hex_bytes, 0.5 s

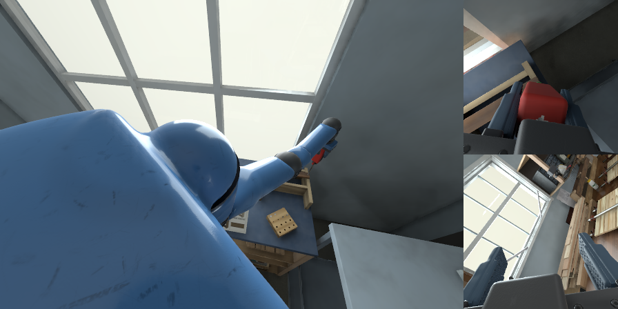R 482 92 -685, 40 1 -92, -67 69 -28, 94. L 496 610 605, 28 94 21, 60 0 -80, 46. Base. Head 62 46. Camera 1762, 0 72 69, 100 0 0

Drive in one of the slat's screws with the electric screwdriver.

8008008008008008000007F38098258008008009D3800800800800800
